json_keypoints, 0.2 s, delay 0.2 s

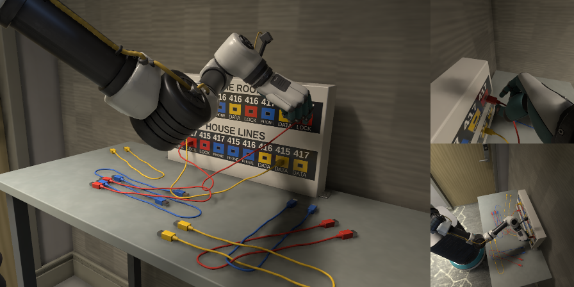R 435 -699 1062, 46 -37 -81, -63 -78 0, 8, tips 15 30 124, 15 64 126, 7 43 66, -10 42 58, -22 40 53. Base. Camera -401 -478 1219, 97 -2 -26, -2 -100 3
{"arm": {"points": [380.0, -654.5, 1159.0, 443.8, -687.8, 1061.9, 426.0, -709.8, 1061.9], "thumb": [14.5, 30.4, 123.6], "index": [15.0, 64.3, 125.7], "middle": [6.6, 43.3, 66.0], "ring": [-10.3, 41.6, 58.5], "little": [-22.0, 40.4, 52.7]}, "base": [0.0, 0.0, 0.000]}

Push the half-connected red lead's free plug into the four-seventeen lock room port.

{"arm": {"points": [381.6, -654.9, 1158.6, 445.4, -687.6, 1061.3, 427.0, -710.5, 1061.3], "thumb": [14.5, 29.5, 124.6], "index": [15.1, 63.6, 125.6], "middle": [6.6, 43.4, 71.8], "ring": [-9.8, 40.1, 65.1], "little": [-21.5, 39.3, 58.9]}, "base": [0.1, -0.1, 0.000]}
